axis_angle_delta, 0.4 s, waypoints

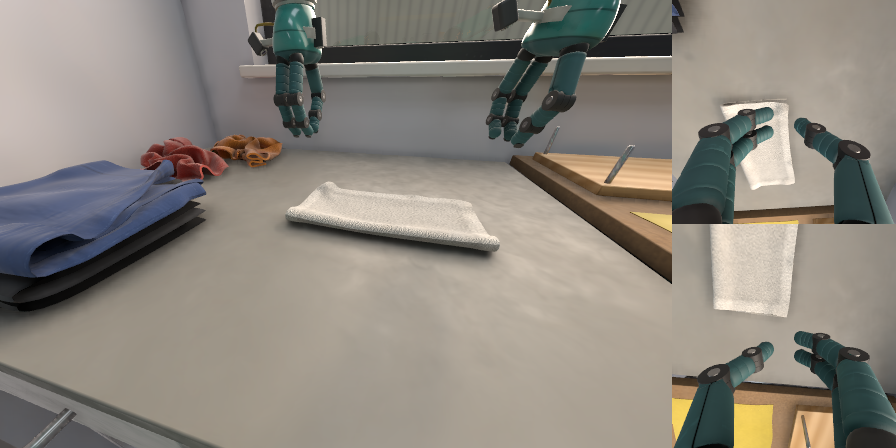R 574 -134 925, 1 11 -99, 98 18 3, 22, tips 0 -20 145, 12 19 146, -12 19 147. L 577 171 922, 0 -6 -100, 99 -16 1, 22, tips 0 20 145, 12 -19 147, -12 -19 146. Base. Head 14 32. Camera 188 22 978, 83 21 -52, 25 -97 0

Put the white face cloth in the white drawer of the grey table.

right position: -0.1 0.2 0.0; rotation: -0.02 0.09 1.00 1.0; gripper: 3.2; thumb: 0.0 -0.9 0.0; index: 0.0 0.9 0.0; middle: 0.0 0.9 0.0
left position: 0.0 0.1 0.1; rotation: 0.19 -0.43 -0.88 0.3; gripper: 2.3; thumb: 0.0 0.0 0.0; index: 0.0 0.0 0.0; middle: 0.0 0.0 0.0
head: 0.1 -0.1
